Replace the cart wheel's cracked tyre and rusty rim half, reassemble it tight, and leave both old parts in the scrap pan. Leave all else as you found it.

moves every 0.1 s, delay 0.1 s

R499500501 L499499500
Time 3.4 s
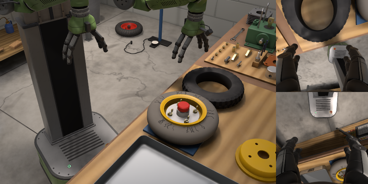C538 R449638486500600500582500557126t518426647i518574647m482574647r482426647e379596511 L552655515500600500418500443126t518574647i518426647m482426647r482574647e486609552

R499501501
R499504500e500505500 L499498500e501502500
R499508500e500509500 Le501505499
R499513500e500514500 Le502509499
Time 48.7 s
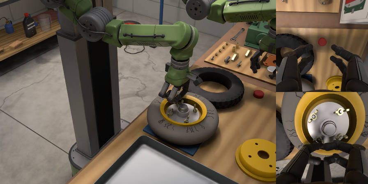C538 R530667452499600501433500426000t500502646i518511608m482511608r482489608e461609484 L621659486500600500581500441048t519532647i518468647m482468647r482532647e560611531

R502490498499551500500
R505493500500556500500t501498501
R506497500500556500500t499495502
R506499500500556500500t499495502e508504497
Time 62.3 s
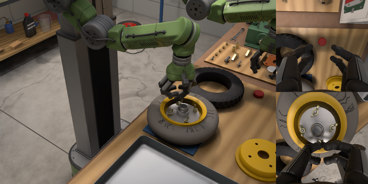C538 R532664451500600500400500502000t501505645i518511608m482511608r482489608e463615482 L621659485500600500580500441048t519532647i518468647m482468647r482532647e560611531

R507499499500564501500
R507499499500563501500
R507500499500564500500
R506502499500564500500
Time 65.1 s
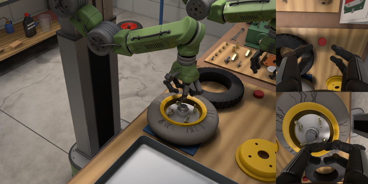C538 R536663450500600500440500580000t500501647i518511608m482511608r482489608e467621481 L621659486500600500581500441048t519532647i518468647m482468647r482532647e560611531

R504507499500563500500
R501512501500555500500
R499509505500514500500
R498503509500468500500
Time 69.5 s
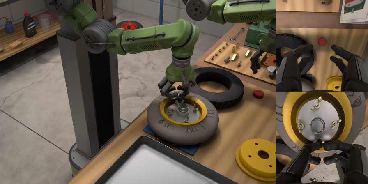C538 R532667454500600500401500485000t500501647i518511608m482511608r482489608e462620483 L621659486500600500581500441048t519532647i518468647m482468647r482532647e560611531

hold
R501499501500508500500
R501497502500514500500
R500489501500511500500
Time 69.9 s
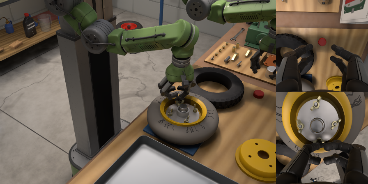C538 R532667454500600500400500491000t500500647i518511608m482511608r482489608e462620483 L621659486500600500581500441048t519532647i518468647m482468647r482532647e560611531

R499482499500507500500
R498483494500517500500
R497490491500531500500
R496496486500543500500
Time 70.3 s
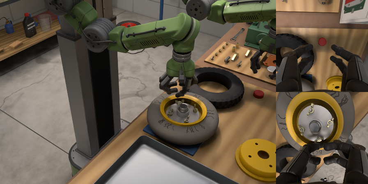C538 R532661452500600500401500512000t500500647i518511608m482511608r482489608e463618483 L621659486500600500581500441048t519532647i518468647m482468647r482532647e560611531

R495498482500550501500
R494499481500554501500
R494499482500554500500e504502494
R495500483500551500500e503500495
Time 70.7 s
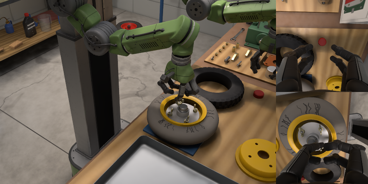C538 R530661444500600500440500580000t500500647i518511608m482511608r482489608e465621480 L621659485500600500581500441048t519532647i518468647m482468647r482532647e560611531

R495499484500546500500e504498495
R496499487500538500500e504500495
R497501490500530500500
R498509495500517501500
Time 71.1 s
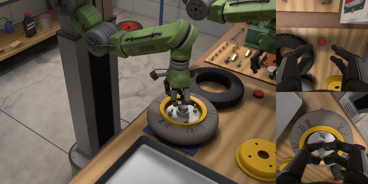C538 R528660439500600501487500599000t500500647i518511608m482511608r482489608e466620479 L621659486500600500581500441048t519532647i518468647m482468647r482532647e560611531

R498517498
R499518500499501500500
R499513501499496499500
R498506506500475499500
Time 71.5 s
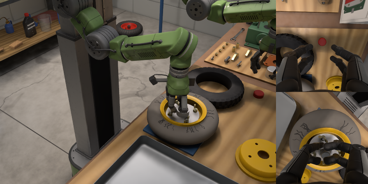C538 R528667438500600500497500600000t500500647i518511608m482511608r482489608e466623479 L621659485500600500581500441048t519532647i518468647m482468647r482532647e560611531

R496502509500452500500
R495499510500440500500
R493499508500438500500
R491500506500438499500t501503499
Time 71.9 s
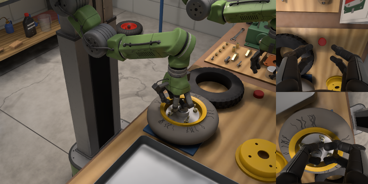C538 R527667441500600500437500578000t499497648i518511608m482511608r482489608e463622480 L621659486500600500581500441048t519532647i518468647m482468647r482532647e560611531

R490499504500445499500
R492494502500484500500t501505498
R495490500500526501500t501506498
R498490497500551500500t501507498
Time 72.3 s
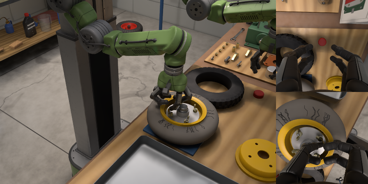C538 R525666442500600500408500540000t500496648i518511608m482511608r482489608e460620482 L621659486500600500581500441048t519532647i518468647m482468647r482532647e560611531

R499494495500557500500t501506498
R499498495500557501500t500501500
R499499495500557501500t500499500
R498499495500557500500t500497501
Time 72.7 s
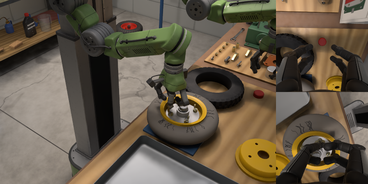C538 R524664440500600500464500593000t500503646i518511608m482511608r482489608e462622481 L621659485500600500580500441048t519532647i518468647m482468647r482532647e560611531

R498499495500557500500
R498499495500556500500e504504497
R499499495500556500500e504501497
R498500495500556500500e503499497
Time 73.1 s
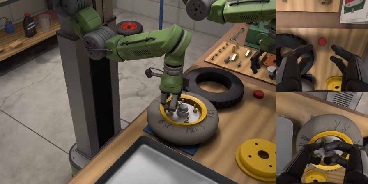C538 R524664438500600500542500591000t500500647i518511608m482511608r482489608e463625480 L621659485500600500580500441048t519532647i518468647m482468647r482532647e560611531

R498500495500556500500e503499497
R498500496500556500500e503501497
R499502496500557500500e503502497
R499507498500556500500e502506498 Le501499499
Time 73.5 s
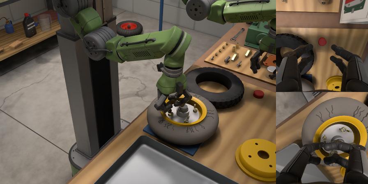C538 R523664436500600500594500534000t500500647i518511608m482511608r482489608e464625479 L621659486500600500580500441048t519532647i518468647m482468647r482532647e560611531

R499510499500549500500
R503508500500509500500
R508503501500466500500
R509499503500442499500
